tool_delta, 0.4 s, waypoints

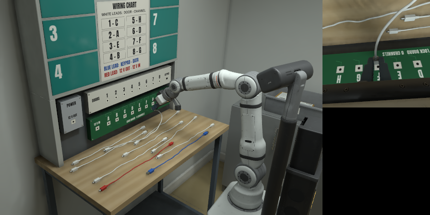R -20 656 1464, -51 74 43, -64 0 -77, 11. Base. Camera 774, 1 41 91, 100 -2 0

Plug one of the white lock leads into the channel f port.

R479502518500499500489 B500500500
